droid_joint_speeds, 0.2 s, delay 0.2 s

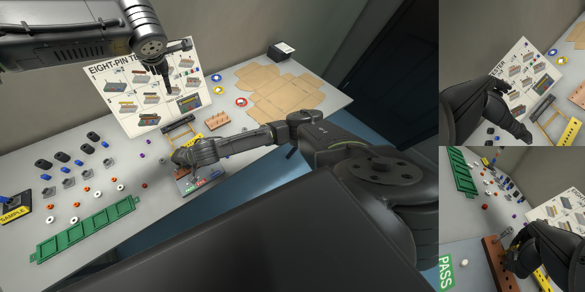R joints 49 36 -88 118 19 -56 51, 405 2 859, 6 5 -100, 73 68 8, 0, tips 14 30 90, 16 46 91, 5 37 61, -8 34 54, -18 33 49. L joints 111 10 -106 89 74 -71 84, 567 -46 1120, 0 0 -100, -100 0 0, 81, tips 13 10 103, 18 -89 104, 3 -90 105, -11 -90 102, -24 -88 86. Torso joints 781. Base. Camera 116 -28 1435, 47 -21 -86, -40 -92 0

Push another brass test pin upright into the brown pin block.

[-0.01, 0.02, -0.01, 0.06, -0.03, -0.04, 0.02, 1.00, 0.000, 0.000, 0.000, 0.000, 0.000, 0.000, 0.000, 0.000, -0.006, 0.000, 0.000, -0.007, -0.003, 0.000, -0.006, 0.00, 0.00, 0.00, 0.00, 0.00, 0.00, 0.00, 0.00, 0.000, 0.000, 0.000, 0.000, 0.000, 0.000, 0.000, 0.000, 0.000, 0.000, 0.000, 0.000, 0.000, 0.000, 0.000, -0.001, 0.000, 0.000, 0.00]
